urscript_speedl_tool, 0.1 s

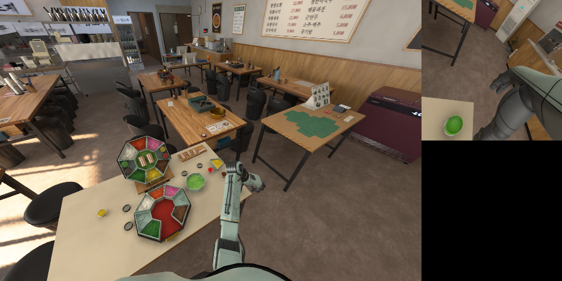R 239 780 473, 0 100 -1, 100 0 8, 103, tips 19 -5 149, 31 117 150, 8 117 150, -13 48 79. Base. Head 38 40. Camera 1684, 0 64 77, 100 0 0

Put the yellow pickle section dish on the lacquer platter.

speedl(in_tool([0.000, 0.000, 0.000, 0.00, 0.00, 0.00]), a=5)
rq_move(27)
set_thumb([0.000, 0.000, 0.000])
set_index([0.000, 0.000, 0.000])
set_middle([0.000, 0.000, 0.000])
set_ring([0.000, 0.000, 0.000])
set_base([0.261, 0.006, 0.55])
set_head([0.00, 0.00])
